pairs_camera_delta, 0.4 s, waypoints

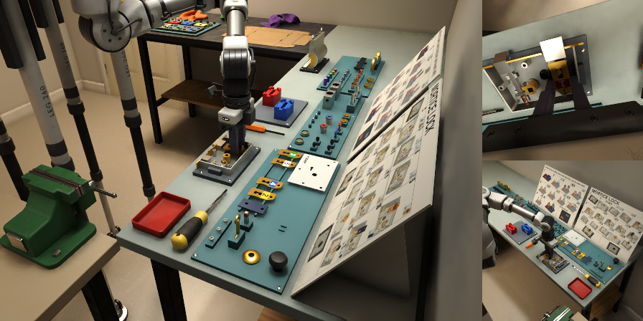R -9 -39 956, 2 83 56, 45 -51 74, 27. Camera 529, -2 -83 -56

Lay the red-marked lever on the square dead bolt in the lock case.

position x=+0 y=+3 z=+2 rotation rx=-0.3 ry=+0.0 rz=+0.1 grip=-27
